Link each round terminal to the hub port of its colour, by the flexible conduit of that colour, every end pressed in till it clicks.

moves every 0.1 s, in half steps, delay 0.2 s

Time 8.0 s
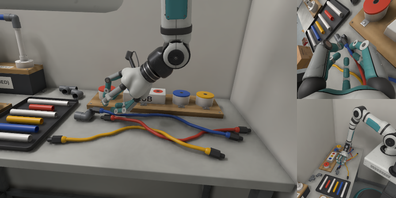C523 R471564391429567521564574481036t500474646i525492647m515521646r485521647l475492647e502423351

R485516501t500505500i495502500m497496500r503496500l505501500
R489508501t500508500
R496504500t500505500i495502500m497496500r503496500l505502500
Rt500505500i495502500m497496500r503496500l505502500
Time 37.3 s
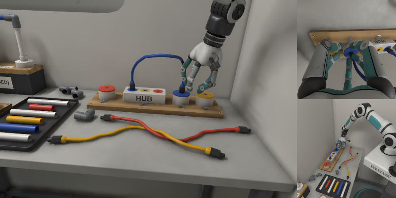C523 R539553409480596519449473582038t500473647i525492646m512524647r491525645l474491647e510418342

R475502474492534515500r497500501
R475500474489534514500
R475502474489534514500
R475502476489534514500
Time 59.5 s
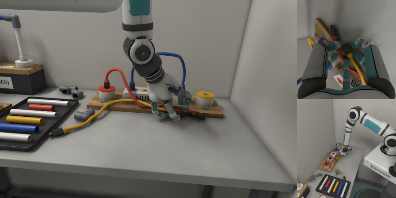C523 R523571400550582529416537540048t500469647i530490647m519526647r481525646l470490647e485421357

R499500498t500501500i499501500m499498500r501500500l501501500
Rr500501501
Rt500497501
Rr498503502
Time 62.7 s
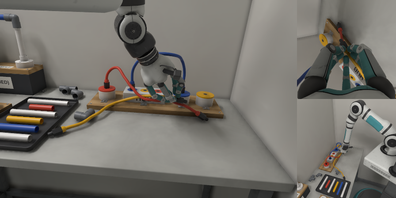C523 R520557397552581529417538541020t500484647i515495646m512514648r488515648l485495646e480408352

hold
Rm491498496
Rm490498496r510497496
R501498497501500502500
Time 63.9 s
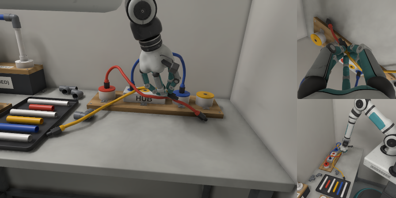C523 R513552396529592527414513549018t500484647i515495646m511513647r489513647l485495646e483399345

R484488514505508539500m487498495
R486490518506510537500r514497494
R488492521506508537500
R490494525507508539500m486498495
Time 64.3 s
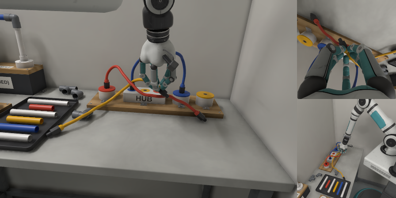C523 R508549398505595529418487555018t500484647i515495646m511513647r489513647l485495646e487396340

R493498528507506539500r515497494
R495498531509506538500
R496500533512506539500
R496502533512504539500m485498495
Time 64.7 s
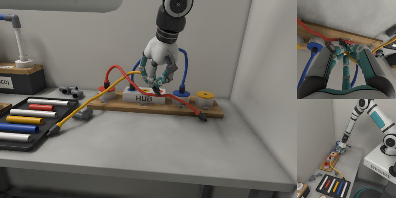C523 R505548404480592534428463558018t500484647i515495646m511513647r489513647l485495646e493399340

R495504536512502539500r516497494
R495504536513502538500m485498494
R495504536515502537500r516496493
R496502533517500536500t500501500m484498494r516496493
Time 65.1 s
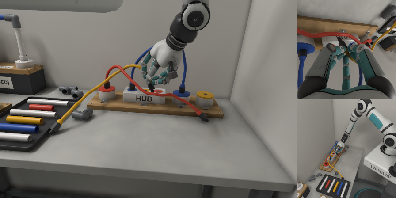C523 R502549413457580541443440556018t500484647i515495646m511513647r489513647l485495646e501408343

R495502531515498533500r517497493
R496502529514498529500
R496502524513498523500r517497492
R497502517510498517500m483498493
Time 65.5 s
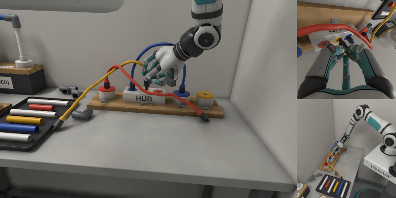C523 R501549420439562548460423549017t500484647i515495646m511513647r489513647l485495646e508421346

R498500510508500512500
R499498503505500506500m483499493r518497492
R500498500t500500499
R500498500501500502500
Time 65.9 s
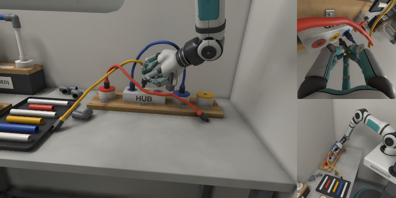C523 R500549424432552551469416544017t500484647i515495646m511513647r489513647l485495646e510430347

Rm482499493
Rr518496492
hold
Rm481499493r519496491
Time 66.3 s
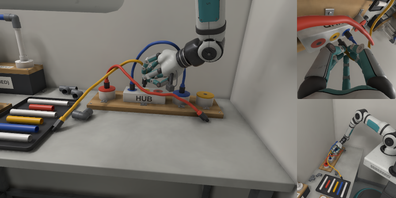C523 R500549425431551551469415543018t500484646i515495646m511513647r489513647l485495646e511431347

hold
hold
hold
Rt500501501m480499493
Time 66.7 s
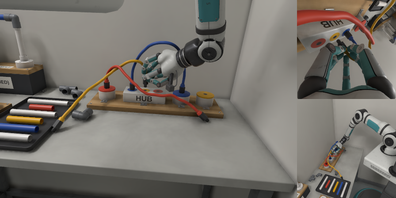C523 R500549425431551552469415543018t500484646i515495646m511513647r489513647l485495646e511431347

Rr520496491
hold
hold
R501500497m480498492
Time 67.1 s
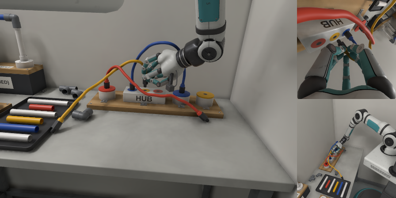C523 R500549424431551552469415543017t500484647i515495646m511513647r489513647l485495646e511431347

R500506500r521496490
R500512504m479498492
R499510503t500499499
hold
R499498498
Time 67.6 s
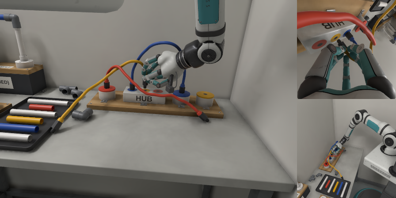C523 R500551425431551551469415543017t500485647i515495646m510513647r489513647l485495646e511433348

Rm479498491r522495489
hold
hold
R502500499t500500501
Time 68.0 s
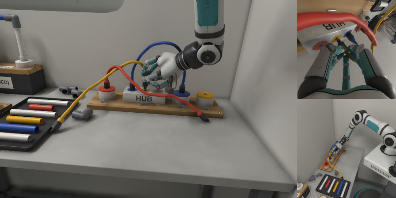C523 R500552425431551552469415543018t500484646i515495646m510513647r489513647l485495646e511434348

R502502499
R499504498r523495489
R499506498
R499508498m478498491r523495488
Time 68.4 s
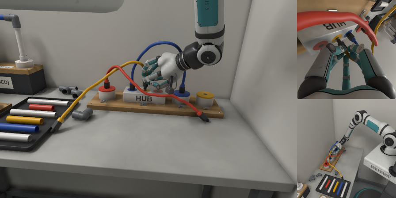C523 R500552426431551552469415543017t500484647i515495646m510513647r489513647l485495646e511434348

R501508497502500499500
R500510496505500497500
R497510495507500497500
R495512494505500496500m479496490r523493487
